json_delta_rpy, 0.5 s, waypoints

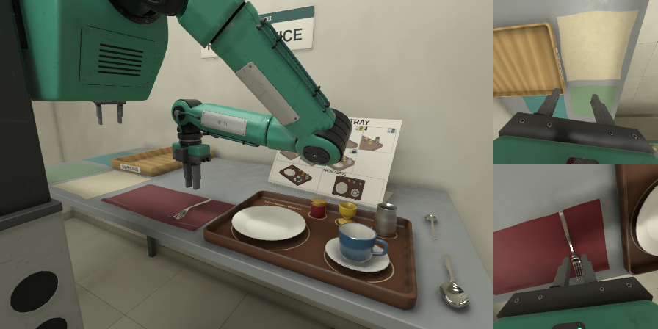R 285 -71 87, -1 -1 -100, -9 -100 1, 22. L 371 434 242, 6 24 -97, -96 26 0, 62. Base. Camera -258 -571 335, 84 49 -25, 50 -86 0

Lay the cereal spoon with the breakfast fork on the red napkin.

{"right": {"position": {"x": 2.6, "y": -63.5, "z": 31.7}, "rotation": {"roll": 0.0, "pitch": 0.0, "yaw": -19.9}, "grip": 0.23}, "left": {"position": {"x": -0.1, "y": 0.0, "z": 0.1}, "rotation": {"roll": 0.1, "pitch": 0.0, "yaw": 0.0}}, "base": {"forward": -0.1, "left": 0.2, "turn_left": 0.0}}
